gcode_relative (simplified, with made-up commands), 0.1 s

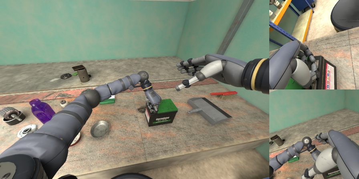R 423 -24 799, 9 82 -57, 99 -2 13, 96, tips 15 -12 123, 21 106 124, 4 106 125, -13 107 122, -28 104 102. L 535 51 475, -4 -5 -100, 55 83 -7, 0, tips 18 -36 105, 18 -56 108, 6 -44 66, -10 -40 59, -21 -40 53. Camera 132 28 939, 75 26 -61, 32 -95 0

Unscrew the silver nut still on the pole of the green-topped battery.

T2 G91 G1 X0.4 Y0.3 Z0.1 A-0.2 B0.1 C7.6 S0.0
